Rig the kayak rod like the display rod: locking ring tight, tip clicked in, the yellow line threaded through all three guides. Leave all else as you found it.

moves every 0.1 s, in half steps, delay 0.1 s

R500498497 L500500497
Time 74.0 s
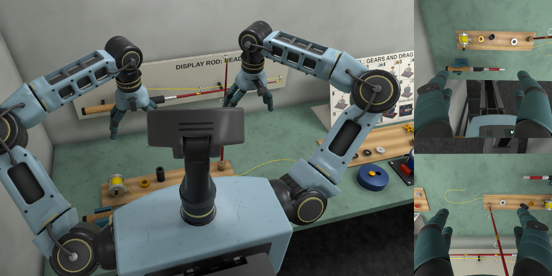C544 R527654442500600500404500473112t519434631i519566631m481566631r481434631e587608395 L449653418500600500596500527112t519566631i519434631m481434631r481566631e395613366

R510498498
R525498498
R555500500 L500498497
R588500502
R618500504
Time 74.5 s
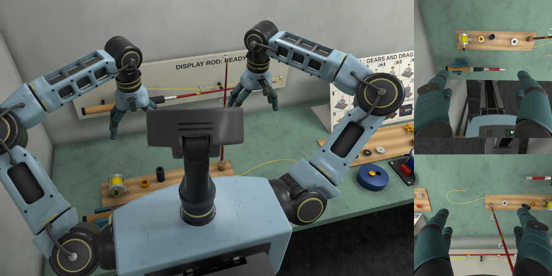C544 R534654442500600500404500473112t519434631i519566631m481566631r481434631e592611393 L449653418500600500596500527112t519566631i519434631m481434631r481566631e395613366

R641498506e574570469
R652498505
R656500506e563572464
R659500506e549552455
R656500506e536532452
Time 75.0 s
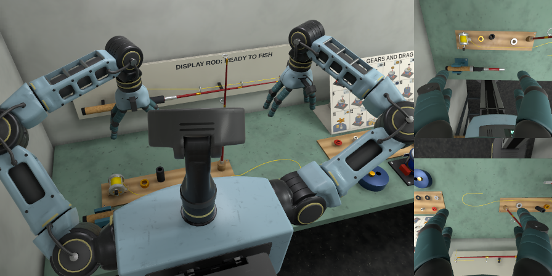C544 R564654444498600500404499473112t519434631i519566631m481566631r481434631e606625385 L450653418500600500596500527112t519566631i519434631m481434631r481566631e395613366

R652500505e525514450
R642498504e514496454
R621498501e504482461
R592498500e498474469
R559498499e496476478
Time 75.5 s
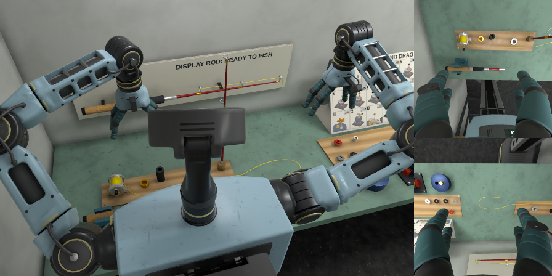C544 R591654446498600500404498473112t519434631i519566631m481566631r481434631e610626376 L450653418500600500596500527112t519566631i519434631m481434631r481566631e395613366

R531496498
hold
hold
hold
hold
hold
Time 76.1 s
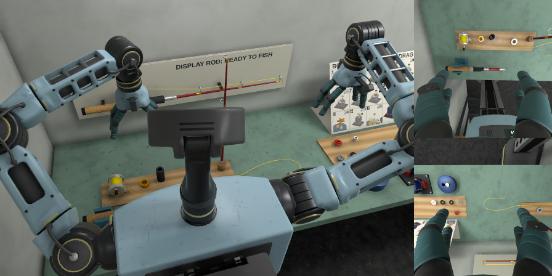C544 R596654446500600500404500473112t519434631i519566631m481566631r481434631e609624375 L450653418500600500596500527112t519566631i519434631m481434631r481566631e395613366

hold
R497498495
hold
R497496495
hold
R498498496
hold
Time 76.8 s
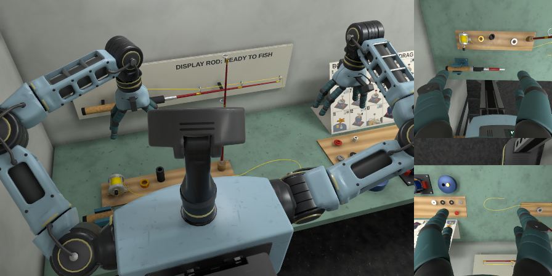C544 R595654446500600500404500473112t519434631i519566631m481566631r481434631e609624374 L450653418500600500596500527112t519566631i519434631m481434631r481566631e395613366

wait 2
R490502496500496503500
R476508497502490510500e500500500
R459514499501484520500e500500500
R440520499501478530500e500500500
R423524497501472538500e500502500
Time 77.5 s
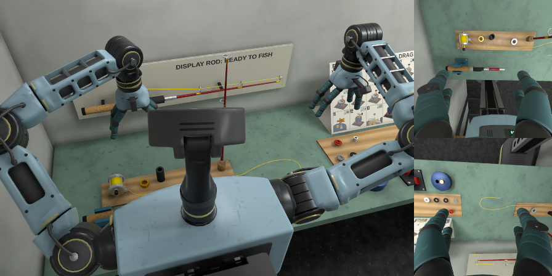C544 R590656446491600500406492466112t519434631i519566631m481566631r481434631e610624374 L450653418500600500596500527112t519566631i519434631m481434631r481566631e395613366

R403526496503468548500e503506500
R385522493504464559500e503506500
R370514488505464571500e504508498
R359504486507468580500e504508498
R353488486509476590500e505510497
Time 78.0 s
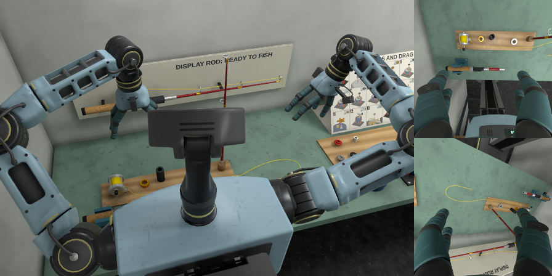C544 R566661445453588495428458445112t519434631i519566631m481566631r481434631e610625374 L450653418500600500596500527112t519566631i519434631m481434631r481566631e395613366

R353472492511486597500e505512497
R361454501510498601500e505512497
R376440515509512606500e507516498
R400432533505530605500e507514495
R430434556497548601500e508514494
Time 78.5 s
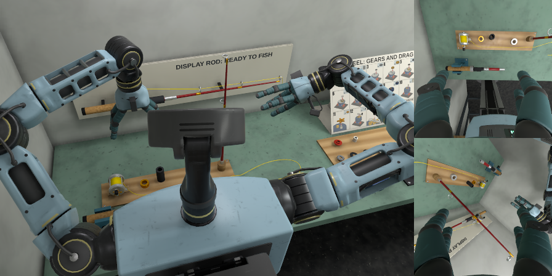C544 R538651446407538499470426440112t519434631i519566631m481566631r481434631e611627373 L450653418500600500596500527112t519566631i519434631m481434631r481566631e395613366

R464450578487566592500e507514492
R498482597473580580500e508514491
R529524610456594565500e508518491
R551572618435602547500e510524495
R559610609415600527500e511532496
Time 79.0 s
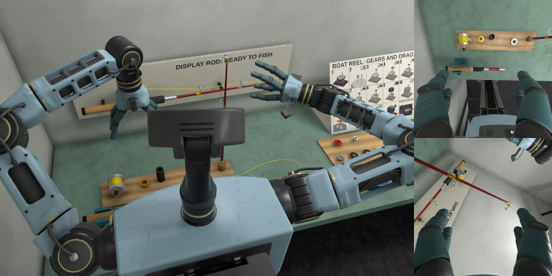C544 R537647467414491550491406467112t519434631i519566631m481566631r481434631e613630371 L450653418500600500596500527112t519566631i519434631m481434631r481566631e395613366

R550632580402586513500e511540502
R533636542394568503500e512544505
R517628502391552501500e511550509
R508608472394542501500e511552509
R504584450398534502500e509552511
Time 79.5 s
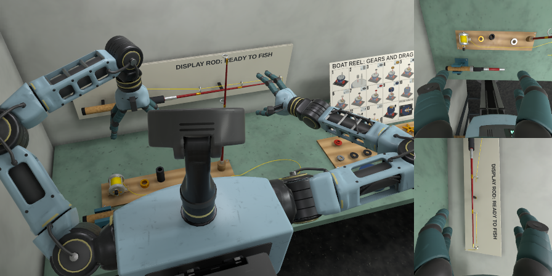C544 R545674477446536576497409541112t519434631i519566631m481566631r481434631e615639372 L450653418500600500596500527112t519566631i519434631m481434631r481566631e395613366

R498562432405528500500e506556518
R494544418410524496500e502552525
R492528408416520490500e498546533
R493516401422516483500e494534540
R498504398429512478500e492526543
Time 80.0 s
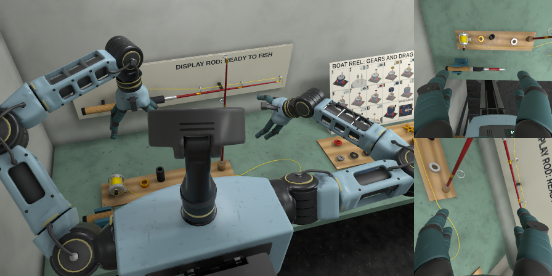C544 R545685461459578548506450587112t519434631i519566631m481566631r481434631e615648376 L450653418500600500596500527112t519566631i519434631m481434631r481566631e395613366

R506492399439508473500e492518543
R514484401445506468500
R522476408452504467500
R527472417459504465500
R530470428466504466500
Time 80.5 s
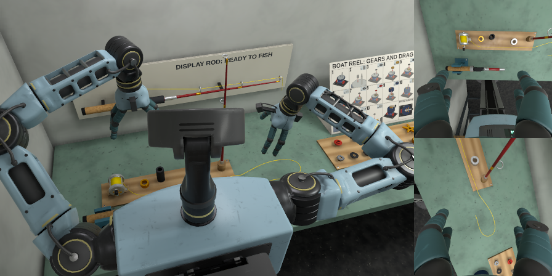C544 R548683441479597516504485599112t519434631i519566631m481566631r481434631e614650382 L450653418500600500596500527112t519566631i519434631m481434631r481566631e395613366

R531470440474502469500
R529472451478502473500e490494523
R524474460484502478500e490496521
R518480473489502482500e491496516
R510488482e492500512
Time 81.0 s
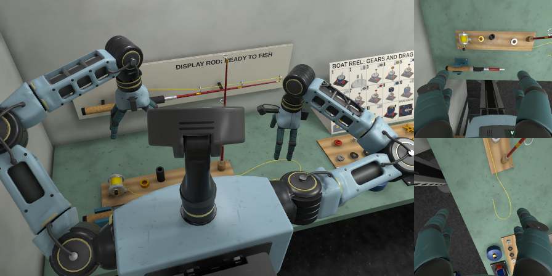C544 R554677431497600501504499600112t519434631i519566631m481566631r481434631e612650386 L450653418500600500596500527112t519566631i519434631m481434631r481566631e395612366

Re496496510
R501496496498500496500
hold
R500498497
hold
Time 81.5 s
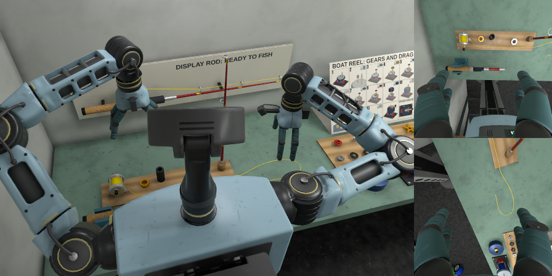C544 R555677430500600499504501600112t519434631i519566631m481566631r481434631e612650387 L450653418500600500596500527112t519566631i519434631m481434631r481566631e395612366

hold
R498504496 L498506496
R498518496e500518500 L498518496e500520500
R498534496e500536500 L497536497e500538500
R498544499e499550502 L497544497e502548501
R498540499e499546502 L498540499e502544501
R498526499e499530502 L500526497e502528501
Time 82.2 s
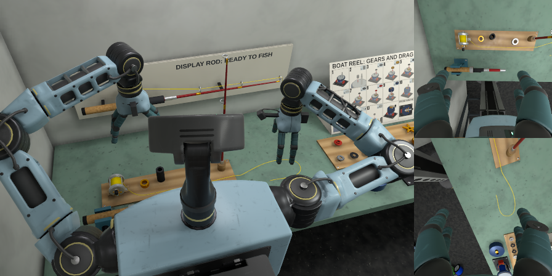C544 R555682430500600499504501600112t519434631i519566631m481566631r481434631e612656387 L449658418500600500596500527112t519566631i519434631m481434631r481566631e395619366

hold
hold
hold
hold
hold
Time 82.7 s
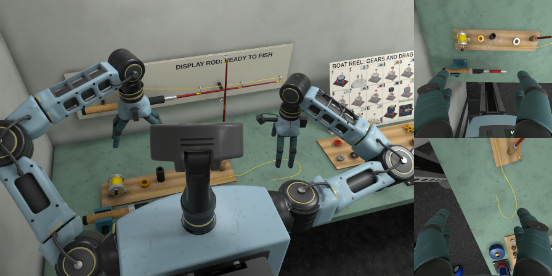C544 R555685430500600499504501600112t519434631i519566631m481566631r481434631e612658387 L450661418500600500596500527112t519566631i519434631m481434631r481566631e395620366

B498499504
B493494516
B487486533
B480478549
B475474560
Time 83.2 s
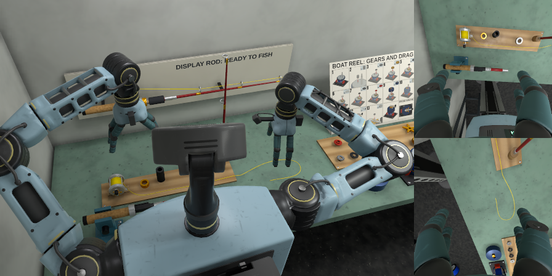C544 R551685431500600499495501600112t519434631i519566631m481566631r481434631e612658393 L447661410500600500594500535112t519566631i519434631m481434631r481566631e398620354

B473472565
B475473564
B478477555
B484483541
B491490523
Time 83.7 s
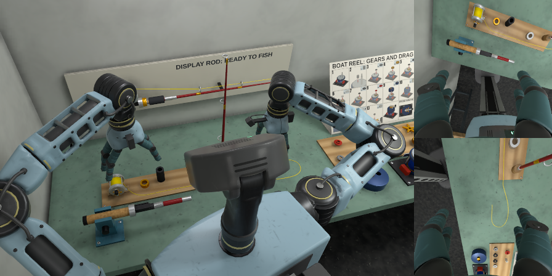C544 R546685433500600499475501597112t519434631i519566631m481566631r481434631e612658409 L449661391500600500584500554112t519566631i519434631m481434631r481566631e411620325

hold
hold
hold
hold
hold
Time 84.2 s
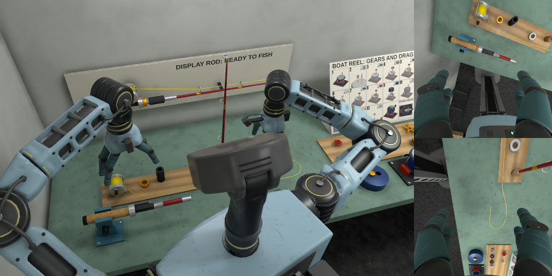C544 R544685433500600499473501596112t519434631i519566631m481566631r481434631e612658410 L447661390500600500584500555112t519566631i519434631m481434631r481566631e412620324

hold
hold
hold
hold
hold
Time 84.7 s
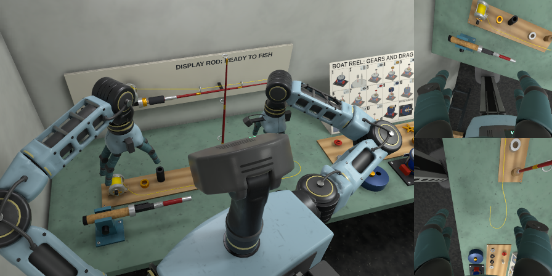C544 R545685433500600499473501596112t519434631i519566631m481566631r481434631e612658410 L448661390500600500584500555112t519566631i519434631m481434631r481566631e412620324

hold
R485504493501500498500t500506500i500494500m500494500r500506500 L495508503500492500500t500494500i500506500m500506500r500494500
R465510488501500496500t500512500i500488500m500488500r500512500 L485518514500482500500t500488500i500512500m500512500r500488500
R431522482504500490500t500512500 L470538532500466500500t500488500i500512500m500512500r500488500
R400532475505500485500t500511500i500489500m500489500r500511500 L457554547500452500500t500495501i500505501m500505501r500495501
R374540468504500483500t500511500i500489500m500489500r500511500e375508590 L448568560500440500500t500484502i500526502m500526502r500474502
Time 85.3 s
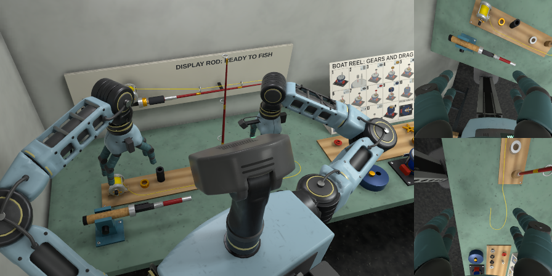C544 R538687432504600500473501596094t519446631i519555631m481555631r481445631e604658417 L446664393500600500577500564094t519555631i519445631m481445631r481555631e412622326

R360544463506500481500t500511500i500489500m500489500r500511500e356488584 L442574567502434501500t500496500i500506501m500506501r500494501
R354544461506500481500t500511500i500489500m500489500r500511500e343466571 L441576568502430501500t500481500i500528499m500528499r500472499
R354546461509500481500t500509500i500489500m500489500r500511500e336444551 L441576568502430501500t500505498i500493498m500493498r500507498
R363548471507500482500t500504500i500496500m500496500r500504500e339434530 L441576568503428500500t500506499i500490498m500490498r500510498
R377552489507500485500t500503500i500496500m500496500r500504500e352456515 L443578569504428501500
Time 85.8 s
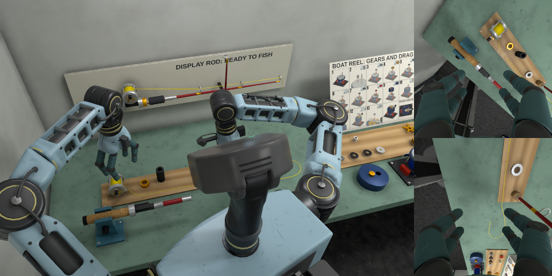C544 R510696425518598504473501596064t519461631i519541632m481541632r481459631e572652431 L434680407500600499539501592067t519544632i519461633m481461633r481539633e413628335

R408558524506502490500t500503500i500496500m500496500r500504500e390482505 L443578569503428503500
R439566558505500494500t500511498i500484498m500484498r500516498 L443580569503430503500
R470576593t500504499i500494499m500494499r500507499 L447584570502434501500
R491582611t500498500i500501500m500501500r500499500 L452592567502442501500
R501590609502500501500 L463606561502456501500
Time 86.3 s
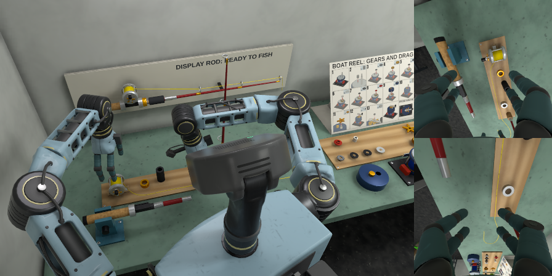C544 R494709434526596507474500597046t519468630i519531631m481531631r481470631e557653432 L422696422501600499491501600087t519552631i519448631m481448631r481552631e418638347

R503592595 L472616550503470503500
R501582567 L483604538
R500564543 L490582523
R500538521 L496548510502498501500
L500524503
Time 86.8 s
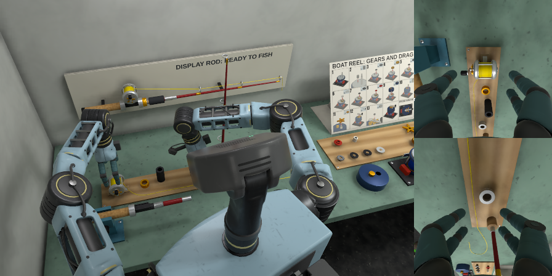C544 R494726449526596506474501597057t519463631i519537631m481537631r481463631e554660433 L417716431500600500474500597087t519552631i519448631m481448631r481552631e423651355

hold
hold
hold
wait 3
L501496493
hold
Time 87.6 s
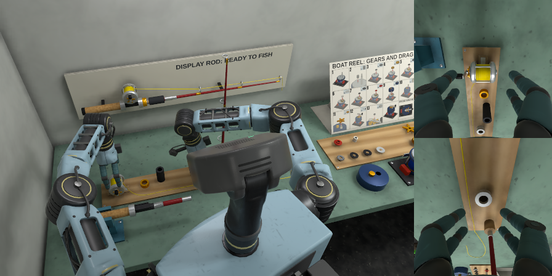C544 R494727450525597507474500597058t519463631i519537631m481537631r481463631e554660433 L417718432500600500474500597087t519552631i519448631m481448631r481552631e423651356

L501496493
hold
hold
hold
R501514498t500503499i500495499m500495499r500505499 L503510497t500498500i500504500m500504500r500496500
R500530500t500511498i500483497m500483497r500517497 L504522498t500487501i500520501m500520501r500480501
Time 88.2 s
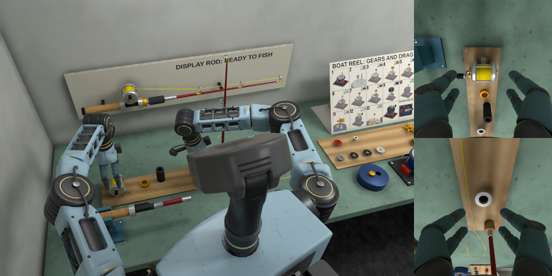C544 R494727450525597507474500597057t519463631i519537631m481537631r481463631e554660433 L417718431500600500474500597087t519552631i519448631m481448631r481552631e423651355

R500550500t500505499i500493499m500493499r500507499e491518498 L506540500t500496501i500507501m500507501r500493501
R500558500t500500501i500502500m500502500r500499500e483522498 L504550501t500484500i500524499m500524499r500476499
R500554500i500507501m500507501r500493501 L506554500t500505499i500492499m500492499r500508499
R501540498t500497501 L504550498
R501522498 L503538497
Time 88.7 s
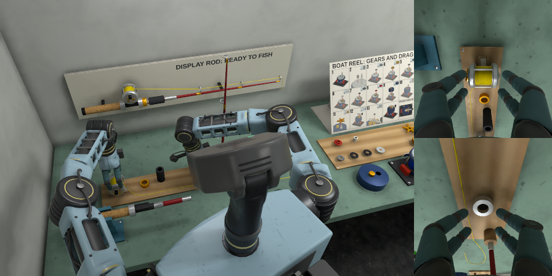C544 R494737451525596507474500597049t519467631i519532631m481532631r481468631e553664432 L418727432500600500474500597063t519542632i519462632m481462632r481538632e424656357

L501526496
L501516496
hold
hold
hold
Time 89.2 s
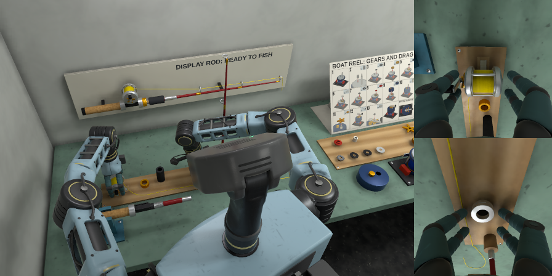C544 R494740451525597507474500597051t519466631i519533631m481533631r481467631e553665432 L418732432500600500474500597081t519549631i519451631m481451631r481549631e425659357

hold
Rt500512500i500488500m500488500r500512500 Lt500489500i500511500m500511500r500489500
hold
Rt500512500i500488500m500488500r500512500 Lt500489500i500511500m500511500r500489500
Rt500504499i500495499m500495499r500505499 Lt500489500i500511500m500511500r500489500
Rt500512496i500483495m500485495r500515495 Lt500497500i500504500m500504500r500496500
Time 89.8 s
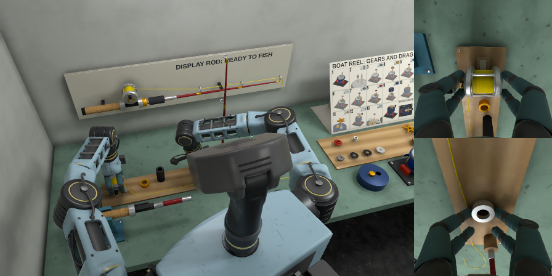C544 R494739451525597507474500597034t519476632i519526632m481522631r481478631e553665432 L418732432500600500474500597058t519537631i519462631m481462631r481538631e425659357

Rt500519493i500471489m500475490r500524490 Lt500492498i500513498m500513498r500487498
Rt500521492i500468486m500474488r500526488 Lt500485497i500524495m500524495r500477495
Rm500482491r500518491 Lt500480495i500531492m500530492r500470492
Ri500469487m500491496r500510496 Li500530492
Rt500519494i500470488m500492497r500508497 Lr500472493
Rt500518494i500471489m500493497
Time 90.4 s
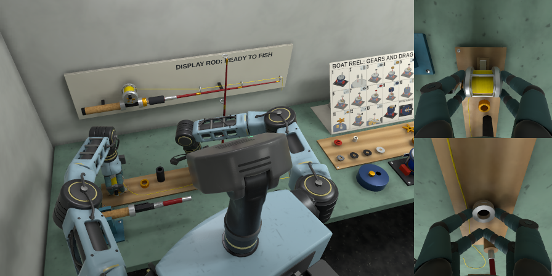C544 R494739451525597507474500597031t519478630i519525631m481506626r481494626e553665432 L418732432500600500474500597054t519534630i519464631m481465631r481535631e425659357

Rt500517494i500472489m500493497r500506497
Rt500516495i500474491m500495498r500505498
Rt500515495i500475491m500496498r500504498
R500492497t500514496i500476492m500497499r500503499
R501478496i500477492m500498499r500502499
R502454494 L501492496
R502426491t500513496i500478493m500498499r500502499 L501482496
R506406481498500506500m500499499r500501499 L501464496
R506398466495500515500i500479493e544456501 L501442496
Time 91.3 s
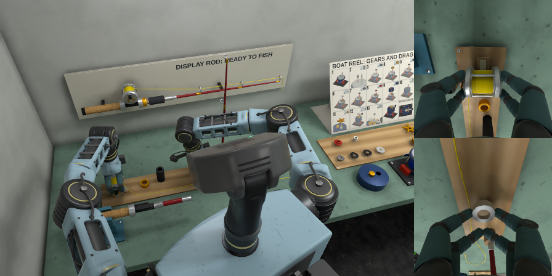C544 R494732450525597507474500597031t519477631i519525631m481507626r481493626e555661433 L418731432500600500474500597054t519534630i519464631m481465631r481535631e424657357

R509406441491500529500 L506424490
R513420418488500545500i500478493m500498499r500502499 L516412479e486442483
R514438404484500558500t500514496i500476492m500496499r500503499 L530408465e477430469
R516456400482500564500t500515495m500496498r500504498 L546410447e469422457
R515476407479500567500 L559416432e466424447
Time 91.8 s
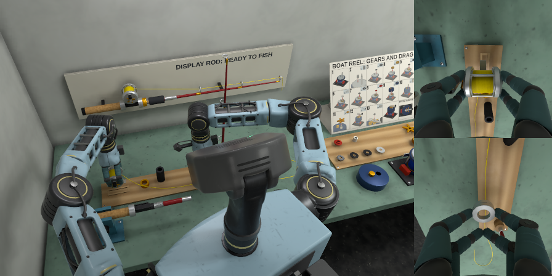C544 R495715437498600501473499596031t519477631i519525631m481506626r481493626e576657431 L420715429500600500474499597054t519534630i519464631m481465631r481535631e420645352

R514496422479500570500t500515496r500504499 L568420421e469426441
R514512435478500571500 L572428417e476432442
R515522446478500571500 L579440415
R515530452478500571500t500514496i500477492m500498499r500502499 L585460415
R514532456480500572500t500513496i500479493m500499500r500501499 L590480414
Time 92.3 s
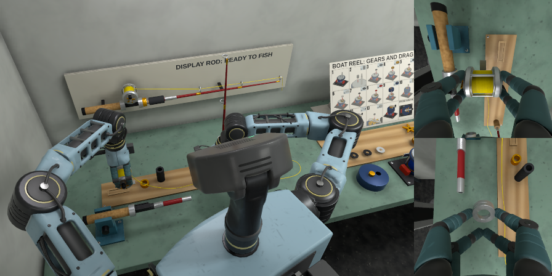C544 R497715422452587487473500596031t519477631i519525631m481506626r481494626e601663419 L435701414499600501474499597054t519534630i519464631m481465631r481535631e415631340

R511534457480500572500t500512496i500480494m500501500r500499500 L586498419
R504534459480500572500t500511497i500481495m500501501 L574510429
R501534469485504563500i500482495r500499501 L553514448
R496528483489506546500i500481494 L529512470
R494522492494506532500 L513508485
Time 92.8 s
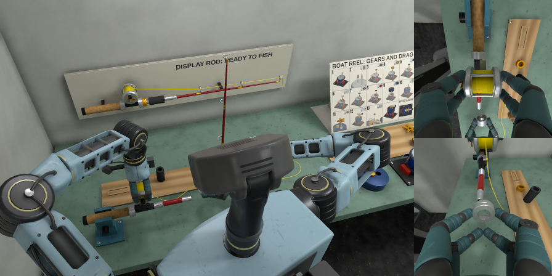C544 R497721414418552476472501596032t519477631i519525632m481508627r481492627e612666410 L450701400499600501474499597054t519534630i519464631m481465631r481535631e414627335

R492516491494502522500 L505504494
R492514488496500520500t500510497i500482495m500501500r500499500 L502504494
R489512485496500517500i500483495e492524503
R489512485497500519500m500502500r500498500e495538496 L501502496
R486512483496498520500r500499500e498558487 L501500496
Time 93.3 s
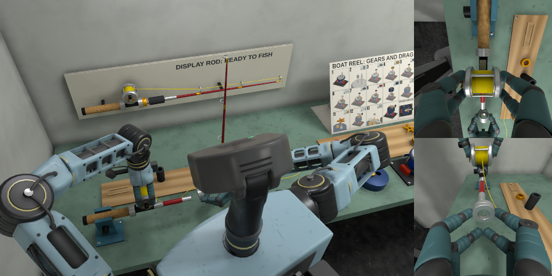C544 R495724412410537475473500596032t519477631i519525632m481509627r481491627e611669410 L451703399500600500474500597054t519534630i519464631m481465631r481535631e414627335

R489512485494500522500t500511497i500481495m500499500r500501500e504570474
R495510493496504517500t500512496i500479493m500496498r500504498e507556474
Rt500513496i500477492m500495498r500505498e507534480
Ri500478493
Ri500479493m500499499r500501499
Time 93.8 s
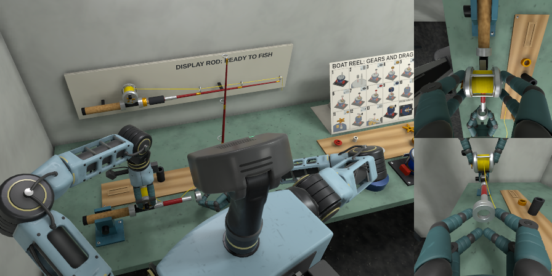C544 R494726410407526475474500597031t519478631i519525632m481507626r481493626e612678406 L451703399500600500474500597054t519534630i519464631m481465631r481535631e414627335

R500500497500500500500
Rt500511497i500480494m500500501r500499500
hold
Rt500512496i500479493m500499500r500502500 L500500497
L498504499498500499500
L497508500
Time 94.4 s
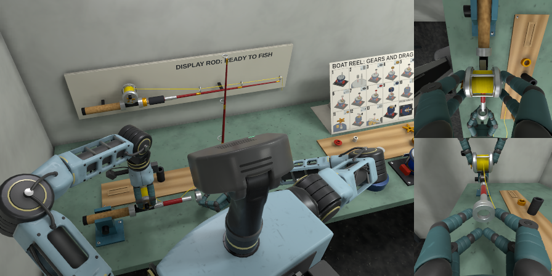C544 R494726411407526475474500597032t519478631i519525632m481507627r481493626e612679406 L451703399500600500474500597054t519534630i519464631m481465631r481535631e414628336

Rt500511497i500480494r500501500 L497508500
Ri500481494m500501500r500499500 L498510499
L500508497
L500510497
L500510497
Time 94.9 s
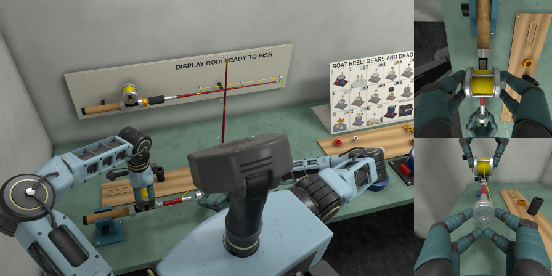C544 R494726411407526475474500597032t519478631i519525632m481508627r481492627e612679406 L451706400500600499474501597054t519534630i519464631m481465631r481535631e414629337

L500510497
Rt500512496i500479493m500498499r500502499 L500496497
hold
hold
Rr500501500
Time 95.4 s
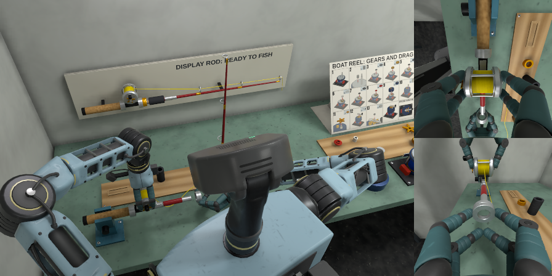C544 R494726411407526475474500597032t519478631i519525632m481508626r481493626e612679406 L451706400500600499474501597054t519534630i519464631m481465631r481535631e413629337

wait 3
L497498495
L492500493
L488500492
L485498493
L484498491
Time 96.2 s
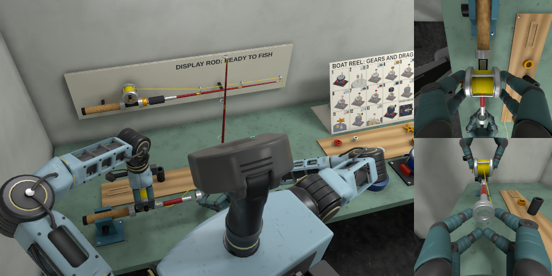C544 R494726411407526475474500597032t519478631i519525632m481507626r481493626e612679406 L450706399500600499474501597054t519534630i519464631m481465631r481535631e413629336

L484498491
L485498493
L487500494
L490500494
hold
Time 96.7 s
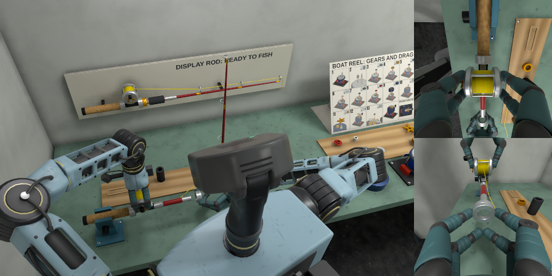C544 R494726411407526475474500597032t519478631i519525632m481507626r481493626e612679406 L447706399501600499474501597054t519534630i519464631m481465631r481535631e411630334

hold
hold
L497498497500500500500
hold
hold
Lt500482497
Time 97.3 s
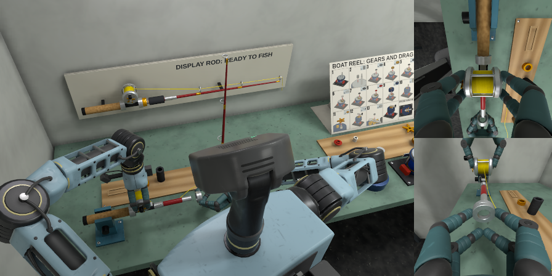C544 R494726411407526475474500597032t519478631i519525632m481507626r481493626e612679406 L447706399501600499475501597054t518534630i519464631m481465631r481535631e411630334

L498500496
hold
L498498496500500500500
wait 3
Lt500486498i500524495m500524495r500477495
R498498496 Lt500494500i500509499m500509499r500491499
R494498495 Lt500501500i500499500m500499500r500501500
R491498495e497514497 Lt500503500i500497500m500497500r500503500
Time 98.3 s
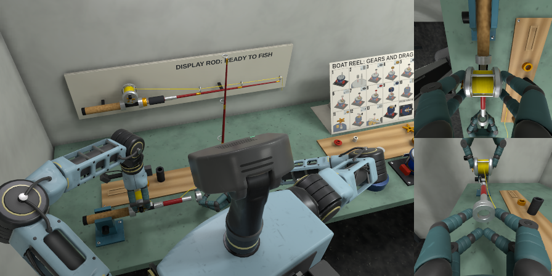C544 R494726410407526475474500597032t519478631i519525632m481507626r481493626e612679406 L447706398501600499475501597055t518535631i519464631m481464631r481536631e411630334

R485498495e497518497 L500500497t500505500i500495500m500495500r500505500
R484498494e494522498 Lt500510500i500490500m500490500r500510500
R482498493e494522498 Li500492500m500492500
R482498493e490522499 L500498497t500505500i500495500r500506500
R480498493 L500490497m500498500r500502500
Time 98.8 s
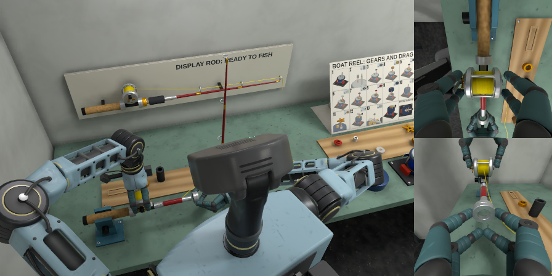C544 R491726410407526475474500597032t519478631i519525632m481507626r481493626e610683406 L447706398501600499475501597074t518545631i519455631m481455631r481545631e411630334

R480498493 L498478496500498500500
R478498492 L497454497
R477498490 L490434499
R475498492 L471426506500500503500
R474498491 L444432512
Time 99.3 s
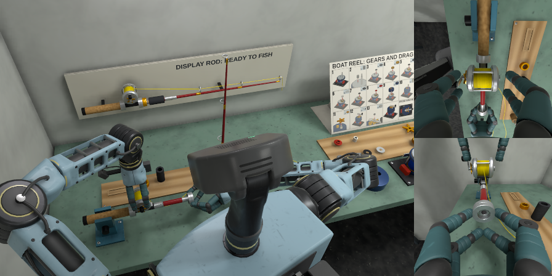C544 R486726409407526475474500597032t519478631i519525632m481507626r481493626e608686407 L446699399501600499474501596075t518546631i519455631m481454631r481546631e411627332

R469498489 L414446520
R467498490 L387460527
R465500488 L372468529
R465500488 L365472531502498501500
R468500488 L368474531
